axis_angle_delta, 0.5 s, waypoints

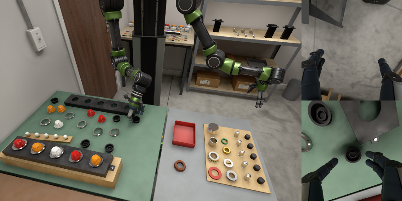R 470 -70 46, 0 0 -100, -83 56 0, 66, tips 0 -42 145, 12 41 146, -12 41 146. L 294 725 59, 0 0 -100, -100 0 0, 126, tips 0 75 145, 12 -74 147, -12 -74 147. Camera 1165 -7 761, -76 2 -65, 1 100 3

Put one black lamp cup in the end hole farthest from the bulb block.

right position: -0.2 0.1 -1.3; rotation: 0.29 0.24 -0.92 1.0; gripper: 5.6; thumb: 0.0 0.4 0.0; index: 0.0 -0.5 0.0; middle: 0.0 -0.4 0.0
left position: 0.0 0.0 0.0; rotation: 0.05 -0.02 -1.00 0.1
